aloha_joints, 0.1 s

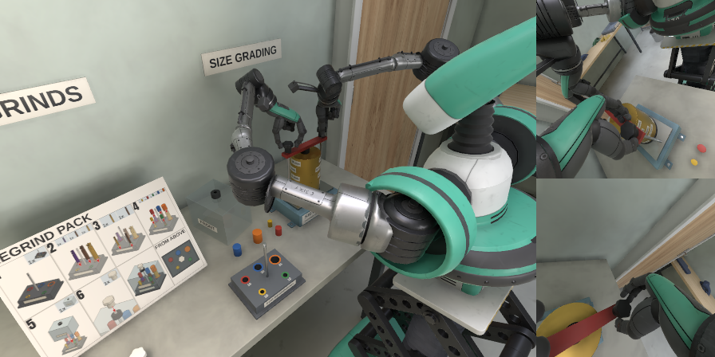R joints 132 22 -106 97 88 -104 118, 505 -79 285, 0 0 -100, 62 -78 0, 37, tips 13 20 124, 24 74 125, 6 71 125, -9 40 58, -22 40 52. L joints 106 32 -77 73 127 -96 -69, 503 79 289, 1 0 -100, 47 88 0, 36, tips 18 -21 124, 24 -70 125, 6 -75 125, -10 -41 58, -22 -40 52. Torso joints 227. Base. Camera -101 621 712, 66 -50 -56, -63 -78 -5
[1.847, 0.558, -1.349, 1.277, 2.214, -1.669, -1.200, 0.38, 0.018, -0.021, 0.124, 0.024, -0.070, 0.125, 0.006, -0.075, 0.125, -0.010, -0.041, 0.058, -0.022, -0.040, 0.052, 2.306, 0.389, -1.842, 1.700, 1.544, -1.811, 2.065, 0.39, 0.013, 0.020, 0.124, 0.024, 0.074, 0.125, 0.006, 0.071, 0.125, -0.009, 0.040, 0.058, -0.022, 0.040, 0.052, 0.227, 0.000, 0.000, 0.000]

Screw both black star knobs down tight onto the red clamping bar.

[1.846, 0.557, -1.348, 1.275, 2.216, -1.670, -1.201, 0.46, 0.015, -0.017, 0.124, 0.024, -0.075, 0.125, 0.006, -0.076, 0.125, -0.010, -0.041, 0.061, -0.022, -0.040, 0.055, 2.307, 0.387, -1.845, 1.702, 1.541, -1.812, 2.067, 0.46, 0.016, 0.017, 0.124, 0.024, 0.075, 0.125, 0.006, 0.075, 0.125, -0.010, 0.041, 0.062, -0.021, 0.039, 0.056, 0.227, 0.000, 0.000, 0.000]
